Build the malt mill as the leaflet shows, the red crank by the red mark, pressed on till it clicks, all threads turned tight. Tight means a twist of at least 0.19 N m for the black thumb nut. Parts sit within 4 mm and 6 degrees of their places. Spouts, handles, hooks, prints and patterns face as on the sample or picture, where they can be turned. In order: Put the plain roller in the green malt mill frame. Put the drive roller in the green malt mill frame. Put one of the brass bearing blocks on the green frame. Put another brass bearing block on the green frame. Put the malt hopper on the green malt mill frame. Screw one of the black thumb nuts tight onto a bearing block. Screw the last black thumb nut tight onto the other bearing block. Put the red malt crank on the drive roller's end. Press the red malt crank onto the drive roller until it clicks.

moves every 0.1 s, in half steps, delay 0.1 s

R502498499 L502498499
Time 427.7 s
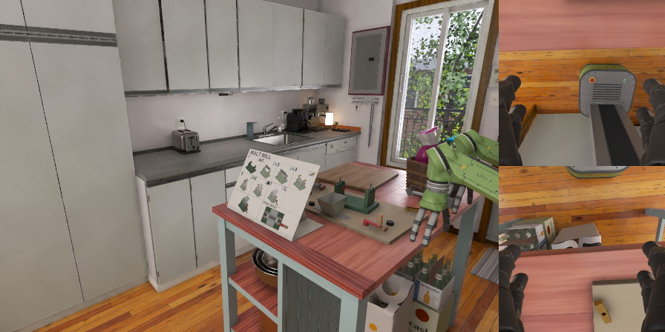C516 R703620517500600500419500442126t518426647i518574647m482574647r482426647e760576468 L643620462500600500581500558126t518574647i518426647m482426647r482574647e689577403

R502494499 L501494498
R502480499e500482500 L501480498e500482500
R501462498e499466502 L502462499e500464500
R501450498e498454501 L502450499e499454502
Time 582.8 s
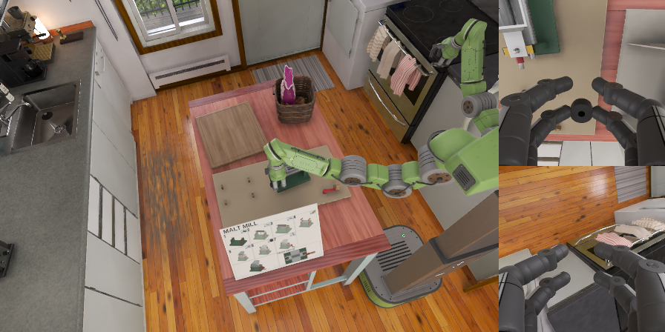C557 R710767564492590543500457590026t518479646i518521647m482521646r482478647e726762480 L506799419500600500524500403019t519518646i518482647m482481647r482519646e579756403

B510497502
Lr500491498 B510497502
Lm500509498 B510497503
B510497503
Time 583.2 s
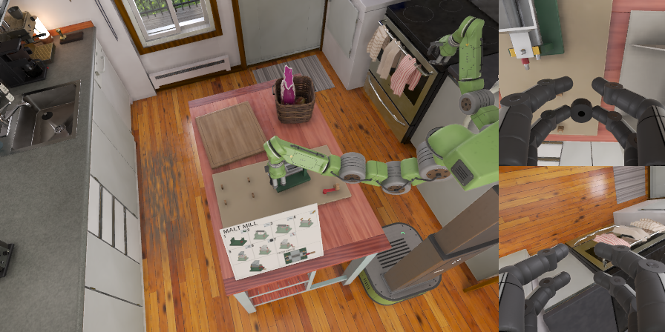C557 R709767568492590543499457590026t518479646i518521647m482521646r482478647e725762485 L506799422500600500524500403019t519518646i518482647m482481647r482519647e579756407

Lr500491497 B510498502
Lm500509497 B509498502
B508498502
B507498502
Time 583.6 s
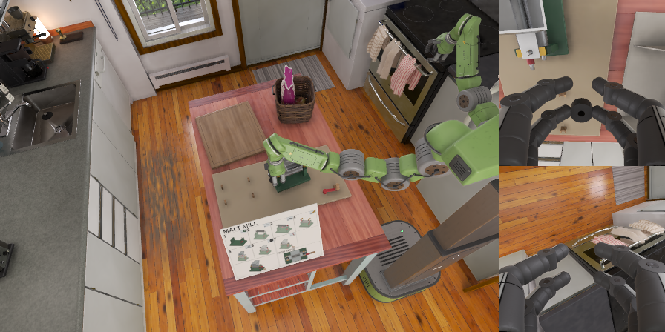C557 R707767572491590543499457590026t518479646i518521647m482521646r482478647e725762489 L505799425500600500525500403019t519518646i518482647m482481647r482519647e579756410

B505498501
B504498501
Lm500510497
Lr500491496 B502500501
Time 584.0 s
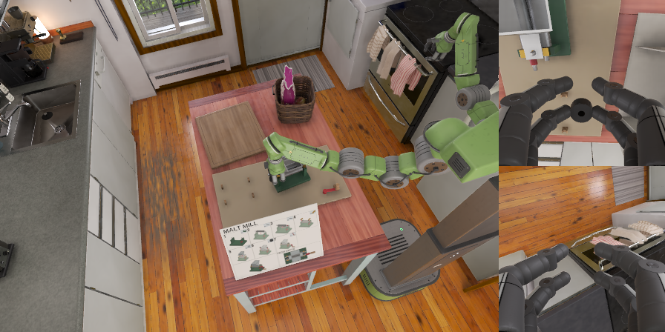C557 R707767574491590543498457590026t518479646i518521647m482521646r482478647e724762491 L505799426500600500525500403019t519518646i518482647m482481647r482519647e579756411

Lm500510496r500490496
B502500501
B503499501
B505498501
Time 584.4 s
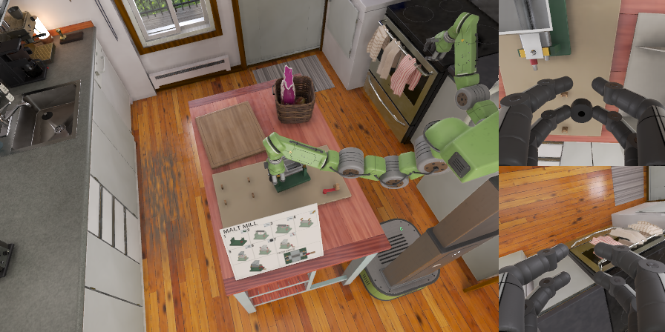C557 R706767575491590543498457590026t518479646i518521647m482521646r482478647e724762492 L505799426500600500526500403019t519518646i518482647m482482647r482519646e579756412

B506498501
B508498502
B509497502
B510497502
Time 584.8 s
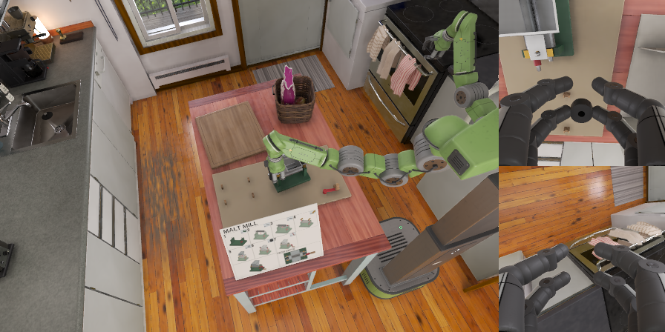C557 R706767578491590543498457590026t518479646i518521647m482521646r482478647e724762494 L505799428499600500526500403019t519518646i518482647m482482646r482519646e579756414

B510497502
B510497503
B510497503
B509497502
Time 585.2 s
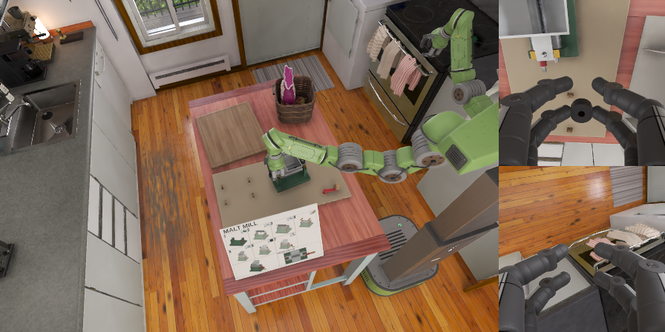C557 R704767583491590543497457590026t518479646i518521647m482521646r482478647e723762500 L505799432500600500527500404019t519518646i518482647m482482646r482519646e579756418

Lm500511497r500489497 B509497502
B509498502
B508498502
B506498502
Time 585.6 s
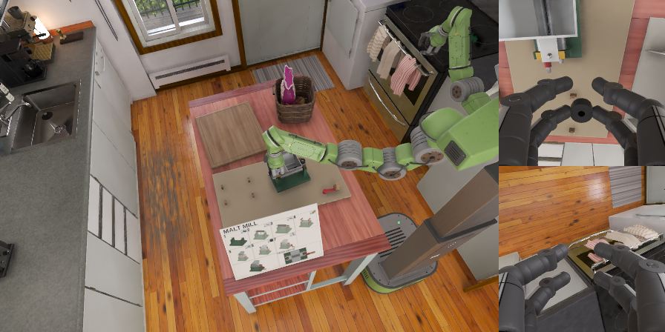C557 R704767587490590543497457590026t518479646i518521647m482521646r482478647e722762504 L505799434499600500527500404019t519518646i518482647m482482647r482519647e579756421

B505498502
Lm500511496 B504499501
Lr500489496
B501500500
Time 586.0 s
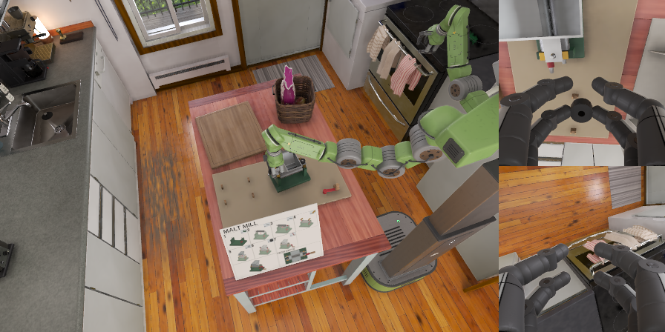C557 R703767588490590542496457590026t518479646i518521647m482521646r482478647e722762506 L505799435500600500528500404019t519518646i518482647m482482647r482519647e579756423

B501500500
B503499501
B504498501
B506498502
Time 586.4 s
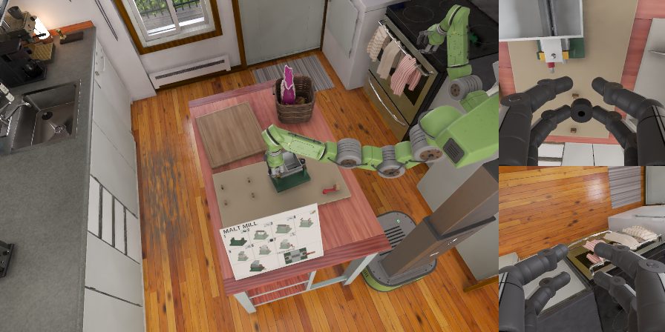C557 R702767589490590543496457590026t518479646i518521647m482521646r482478647e722762507 L504799436500600500528500404019t519518646i518482647m482482647r482518647e579756424

B507498502
Lr500488496 B508498502
B509497502
B510497502
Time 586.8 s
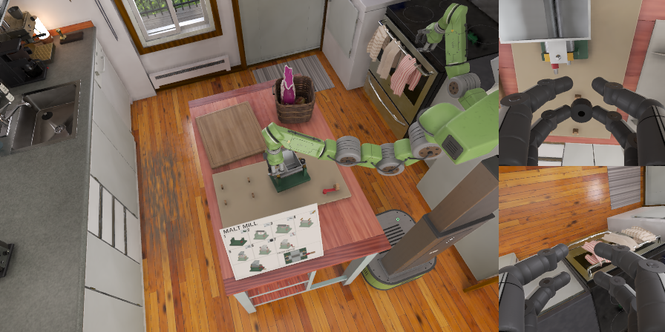C557 R701767593490590542496457590026t518479646i518521647m482521646r482478647e721762510 L504799439500600500528500404019t519518646i518482647m482482647r482518647e578756426

B510497502
B510497502
B510497503
Lm500512496 B510497503
